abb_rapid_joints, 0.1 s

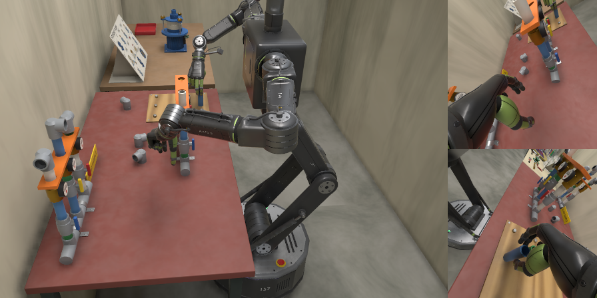R joints 75 100 -105 114 123 -52 -87, 261 -372 870, 0 1 -100, 18 98 1, 37, tips 15 22 124, 23 73 125, 6 74 124, -10 40 66, -22 39 59. L joints 82 82 -88 112 112 -56 -42, 398 301 973, -1 -1 -100, -44 90 0, 64, tips 15 -7 124, 24 -86 125, 7 -86 125, -10 -40 66, -21 -39 60. Torso joints 443. Base. Camera 331 1327 1702, -9 -82 -57, -100 10 2
T_ROB_R: MoveAbsJ [74.8,99.7,-104.7,114.4,122.6,-51.8,-86.8], vmax, fine, tool0;
T_ROB_R: g_MoveTo 36.8;
T_ROB_R: Set_thumb [15.2,21.7,123.9];
T_ROB_R: Set_index [23.3,73.1,125.1];
T_ROB_R: Set_middle [6.3,73.9,124.4];
T_ROB_R: Set_ring [-10.1,40.3,65.6];
T_ROB_R: Set_little [-21.6,39.3,59.4];
T_ROB_L: MoveAbsJ [82.3,82.1,-88.0,111.7,111.7,-55.8,-42.4], vmax, fine, tool0;
T_ROB_L: g_MoveTo 63.8;
T_ROB_L: Set_thumb [15.2,-7.3,124.5];
T_ROB_L: Set_index [23.5,-86.1,125.5];
T_ROB_L: Set_middle [6.8,-86.1,125.1];
T_ROB_L: Set_ring [-9.9,-40.3,65.8];
T_ROB_L: Set_little [-21.0,-39.2,59.5];
Set_torso [442.8];
Set_base [0.0,0.0,0.0];

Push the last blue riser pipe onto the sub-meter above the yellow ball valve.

T_ROB_R: MoveAbsJ [74.8,99.7,-104.7,114.4,122.5,-51.7,-86.9], vmax, fine, tool0;
T_ROB_R: g_MoveTo 34.2;
T_ROB_R: Set_thumb [15.2,20.7,123.9];
T_ROB_R: Set_index [23.3,74.1,125.1];
T_ROB_R: Set_middle [6.3,74.9,125.4];
T_ROB_R: Set_ring [-10.1,40.3,66.6];
T_ROB_R: Set_little [-20.6,39.3,59.4];
T_ROB_L: g_MoveTo 63.9;
T_ROB_L: Set_thumb [15.2,-7.4,124.5];
T_ROB_L: Set_index [23.5,-85.8,125.5];
T_ROB_L: Set_middle [6.8,-85.8,125.1];
T_ROB_L: Set_ring [-10.0,-40.2,65.7];
T_ROB_L: Set_little [-21.2,-39.2,59.3];
Set_base [-0.2,0.0,0.0];
